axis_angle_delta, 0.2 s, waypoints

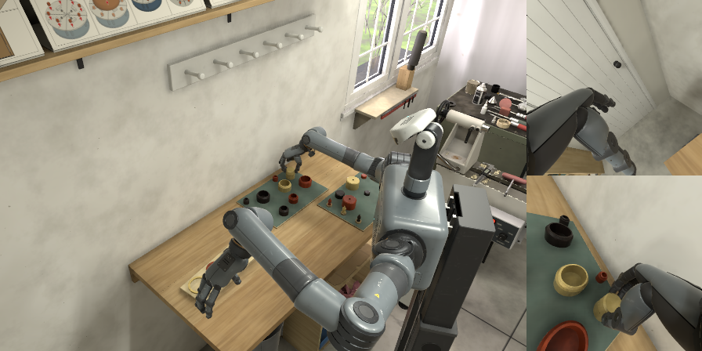R 496 -641 935, -1 -1 -100, 100 0 -1, 34, tips 18 21 123, 26 71 124, 6 70 124, -14 43 56. L 507 339 1231, 0 -1 -100, -56 -83 1, 96, tips 17 13 122, 29 -106 123, 6 -107 125, -18 -107 121. Camera 236 1043 2169, 18 -78 -60, -97 -24 2

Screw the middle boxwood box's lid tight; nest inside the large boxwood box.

right position: 0.0 -0.1 0.3; rotation: 0.02 -0.01 1.00 22.5; gripper: 1.9; thumb: 0.4 3.8 -1.4; index: -0.1 -1.9 -0.5; middle: 0.0 -1.7 -0.7; ring: 0.0 0.0 0.0
left position: 0.0 0.0 0.0
